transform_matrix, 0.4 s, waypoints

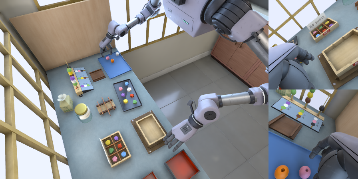R 369 -402 851, 1 13 -99, 100 -8 0, 30, tips 15 16 124, 23 77 126, 5 43 74, -11 40 66, -27 38 59. L 307 399 907, 0 0 -100, -100 0 0, 96, tips 15 12 123, 26 -105 124, 5 -106 125, -16 -106 122, -40 -102 103. Base. Camera 598 536 1654, -26 -53 -81, -88 47 -2
right matrix: 0.081 0.997 0.010 0.369 0.988 -0.082 0.128 -0.402 0.128 0.000 -0.992 0.851; gripper: 0.030; thumb: 0.015 0.016 0.124; index: 0.023 0.077 0.126; middle: 0.005 0.043 0.074; ring: -0.011 0.040 0.066; little: -0.027 0.038 0.059
left matrix: 0.000 -1.000 0.000 0.307 -1.000 0.000 -0.003 0.399 0.003 0.000 -1.000 0.907; gripper: 0.096; thumb: 0.015 0.012 0.123; index: 0.026 -0.105 0.124; middle: 0.005 -0.106 0.125; ring: -0.016 -0.106 0.122; little: -0.040 -0.102 0.103
base: 0.000 0.000 0.000

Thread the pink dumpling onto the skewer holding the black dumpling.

right matrix: 0.081 0.997 0.009 0.371 0.988 -0.082 0.128 -0.402 0.129 -0.001 -0.992 0.827; gripper: 0.022; thumb: 0.015 0.021 0.124; index: 0.022 0.070 0.126
left matrix: 0.000 -1.000 0.000 0.307 -1.000 0.000 -0.003 0.399 0.003 0.000 -1.000 0.906
